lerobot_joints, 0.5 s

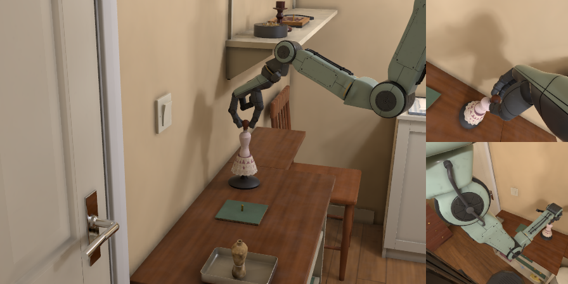R joints 20 11 101 10 -76 -15, 620 -139 212, 0 1 -100, 100 -6 0, 18, tips 20 38 148, 31 74 149, 8 75 148, -14 51 68. Torso joints 830. Camera 219 1504 713, 28 -90 -32, -95 -30 1
{"j1.pos": 20.0, "j2.pos": 10.8, "j3.pos": 100.6, "j4.pos": 10.2, "j5.pos": -76.1, "j6.pos": -15.4, "grip.pos": 15, "thumb_x.pos": 20.1, "thumb_y.pos": 37.8, "thumb_z.pos": 147.8, "index_x.pos": 31.2, "index_y.pos": 74.4, "index_z.pos": 149.1, "middle_x.pos": 8.3, "middle_y.pos": 74.5, "middle_z.pos": 148.4, "ring_x.pos": -13.7, "ring_y.pos": 51.4, "ring_z.pos": 67.8, "t1.pos": 830.4}

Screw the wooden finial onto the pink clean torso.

{"j1.pos": 9.5, "j2.pos": 10.3, "j3.pos": 101.0, "j4.pos": -18.5, "j5.pos": -78.9, "j6.pos": 29.4, "grip.pos": 3, "thumb_x.pos": 21.8, "thumb_y.pos": 49.0, "thumb_z.pos": 144.7, "index_x.pos": 29.2, "index_y.pos": 69.3, "index_z.pos": 148.1, "middle_x.pos": 8.1, "middle_y.pos": 69.8, "middle_z.pos": 146.7, "ring_x.pos": -13.6, "ring_y.pos": 50.6, "ring_z.pos": 68.2, "t1.pos": 830.4}
